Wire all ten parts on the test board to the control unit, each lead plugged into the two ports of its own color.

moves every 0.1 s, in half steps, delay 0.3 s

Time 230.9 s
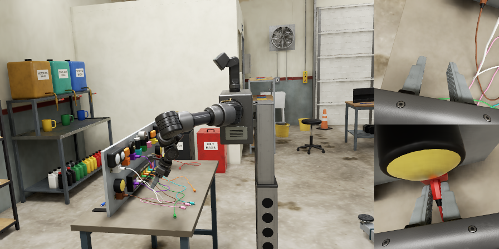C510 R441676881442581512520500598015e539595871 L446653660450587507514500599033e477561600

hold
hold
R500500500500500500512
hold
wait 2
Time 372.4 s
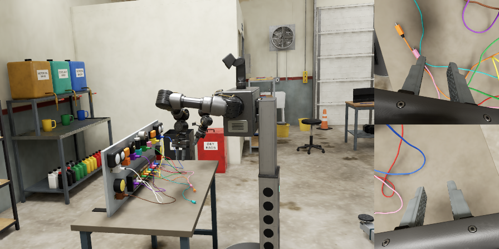C510 R504653878453587516532500595033e561564919 L480649759494599485411501545033e465546727

L520540370470426493500e498540421
L522566384467432494500e499560450
L526592408464438492500e497582484
L526606429465446494500
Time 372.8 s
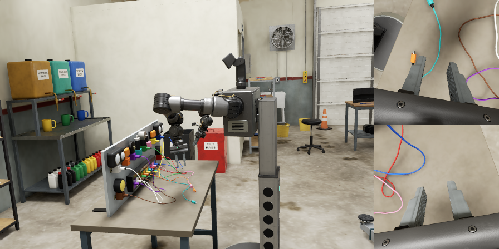C510 R504653878453587516532500595033e561564919 L483652731513595472401510489033e462549705

L527604447467456496500
L529592453472468496500
L527568464480480498500
L521546473489488497500
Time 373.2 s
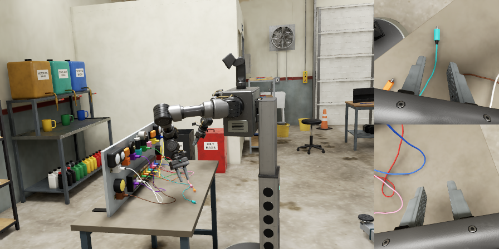C510 R504653878453587516532500595033e561564919 L488670714531586460415506448033e462564699

L512524486
hold
hold
hold
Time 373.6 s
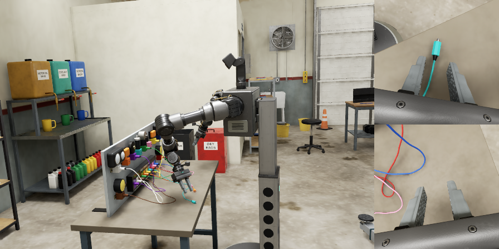C510 R504653878453587516532500595033e561564919 L493683707539580454423501436033e464579701

hold
L500500500
hold
L498500501
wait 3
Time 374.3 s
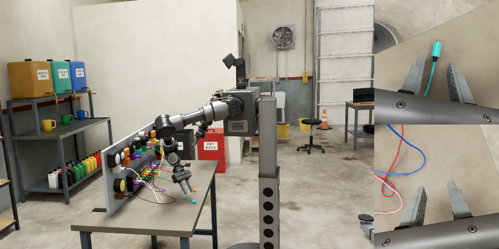C510 R504653878453587516532500595033e561564919 L493683707539580454423501436033e464580701

L511518488498500501494
L522538476
L528550468
L525548471500498500500
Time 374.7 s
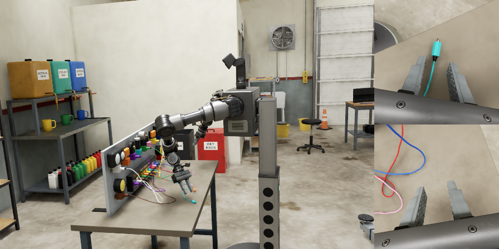C510 R504653878453587516532500595033e561564919 L493683707539580454423501436033e464580701

L518538478
L514526485
L506514492
L503504497501500502481
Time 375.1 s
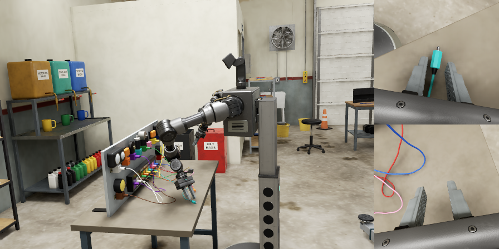C510 R504653878453587516532500595033e561564919 L497692701539579453423500436027e466587699

L500500500
hold
hold
hold
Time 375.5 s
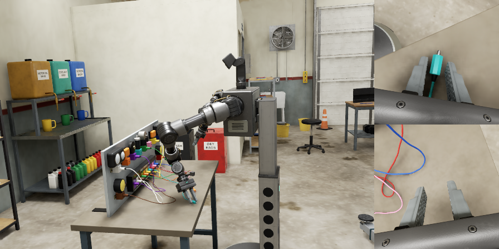C510 R504653878453587516532500595033e561564919 L499695700539580454423500436027e467590697

hold
L500496500
L499472503504504501500
L496442508511510503500
L484416528528526508500
L471406553543544511500
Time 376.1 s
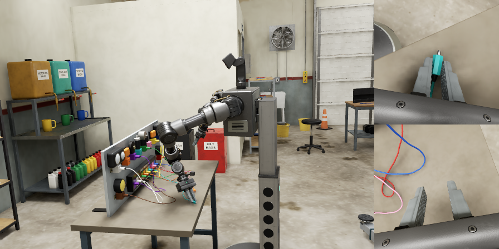C510 R504653878453587516532500595033e561564919 L499694700539580454423500436015e467590697

L461408577549562510500
L455418590545572509500
L454428592538580509500e492432521
L454436592532582509500e492436528
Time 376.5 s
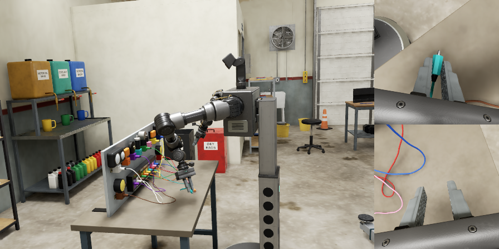C510 R504653878453587516532500595033e561564919 L496680705527589463414506450015e465576690

L455440590525586507500e494440540
L456440587519586507500
L457440583513588508500
L459442582507588510500
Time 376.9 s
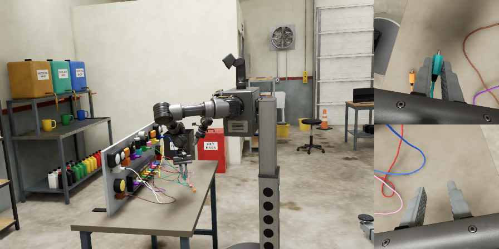C510 R504653878453587516532500595033e561565919 L486664725505598482401507510015e463562692

L455440583504588513500
L449442585502588518500e505446557
L438442582497586524500
L428446579494584529500
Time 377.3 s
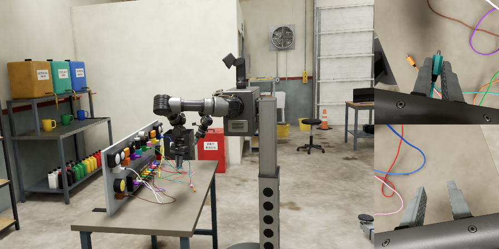C510 R504653878453587516532500595033e561564919 L478653740493599491419500559015e462551700

L410454573491580537500
L390464564489576543500
L372474553488566548500e502494514
L366482542490552547500
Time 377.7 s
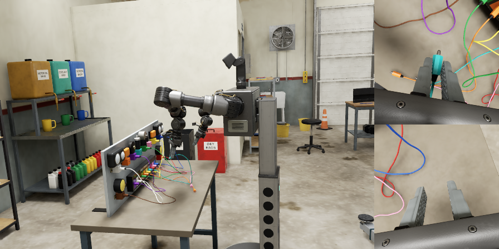C510 R504653879453587516532500595033e561564919 L464641758472596500474492596015e464541711

L376490531494532533500
L393496521499514517500
L420498513
L445500507
